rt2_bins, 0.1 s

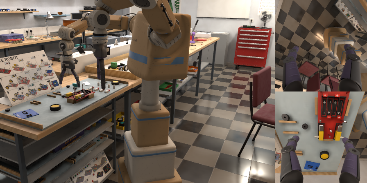R 437 -285 116, -1 1 -100, -76 66 2, 126, tips 0 -72 146, 0 71 147. L 304 312 299, 0 0 -100, 0 -100 0, 126, tips 0 75 146, 0 -74 147. Base. Camera 407 1311 588, -23 -92 -32, -97 24 2

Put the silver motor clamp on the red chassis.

0 125 120 127 128 128 115 43 128 129 128 128 126 128 128 128 128 128 128 128 0 128 128 128 128 128 128 128 128 128
